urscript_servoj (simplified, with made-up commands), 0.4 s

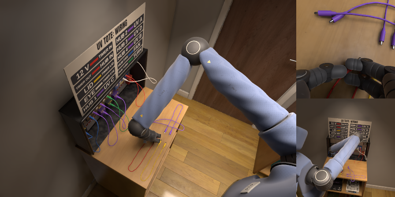R joints 102 7 -132 108 -71 -2 -29, 648 -96 7, 6 -38 -92, -82 -55 17, 0, tips 0 -9 157, 15 9 159, -15 8 159. Torso joints 781. Base. Camera 311 341 1132, 41 -45 -79, -68 -73 7
servoj([1.7761, 0.1212, -2.3093, 1.8868, -1.2319, -0.0265, -0.5037])
rq_move(255)
set_thumb([0.000, -0.009, 0.157])
set_index([0.015, 0.009, 0.159])
set_middle([-0.015, 0.008, 0.159])
set_torso([0.781])
set_base([0.000, 0.000, 0.0000])

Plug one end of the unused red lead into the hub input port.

servoj([1.7761, 0.1200, -2.3095, 1.8858, -1.2330, -0.0266, -0.5027])
set_thumb([0.000, -0.005, 0.155])
set_index([0.015, 0.006, 0.158])
set_middle([-0.015, 0.003, 0.158])
set_base([0.000, 0.000, -0.0002])
